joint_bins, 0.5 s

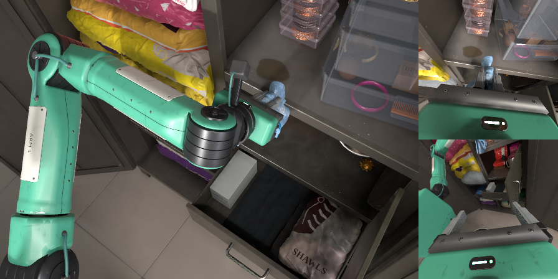R joints 67 30 -30 102 -62 84 -16, 525 -67 1190, -20 90 -38, 97 12 -23, 110. L joints 18 115 4 116 -114 97 84, 441 629 1234, 31 76 -57, 92 -39 -1, 14. Torso joints 561. Camera 493 208 1865, -20 44 -87, 97 23 -10

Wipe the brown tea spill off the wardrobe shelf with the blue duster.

128 128 128 128 128 128 128 255 127 133 99 108 119 112 137 18 128
